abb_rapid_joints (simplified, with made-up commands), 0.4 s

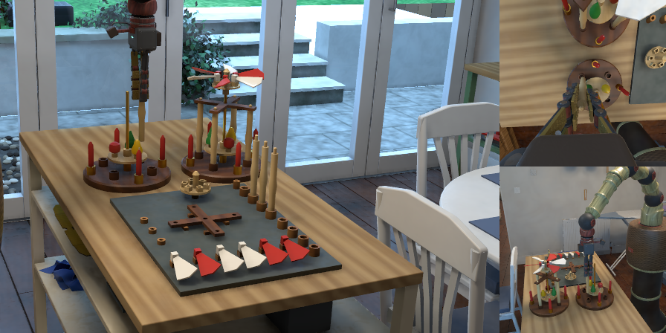R joints -23 44 21 65 0 50 35, 696 290 1014, 0 0 -100, -19 -98 1, 14. Torso joints 381. Base. Camera -308 -1543 1561, 56 75 -33, 81 -58 5
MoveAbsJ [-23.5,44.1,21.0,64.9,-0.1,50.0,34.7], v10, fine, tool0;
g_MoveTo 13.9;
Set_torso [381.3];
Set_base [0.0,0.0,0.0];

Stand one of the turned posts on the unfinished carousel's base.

MoveAbsJ [-23.8,46.1,21.9,64.2,0.2,47.4,34.5], v80, fine, tool0;
g_MoveTo 9.3;
Set_base [-0.1,0.0,0.0];
